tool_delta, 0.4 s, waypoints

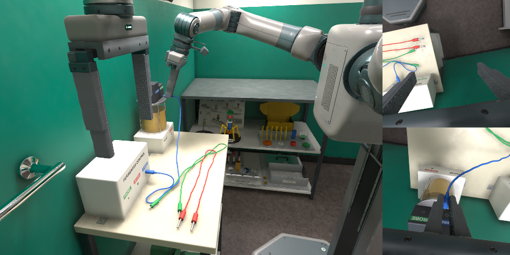R -94 252 877, -31 95 6, -19 0 -98, 12. L -108 154 344, 0 100 0, -24 0 -97, 128. Camera 490, -1 41 91, 100 3 0

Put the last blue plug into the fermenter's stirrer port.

R494507501500500500488 L500500500500500500500
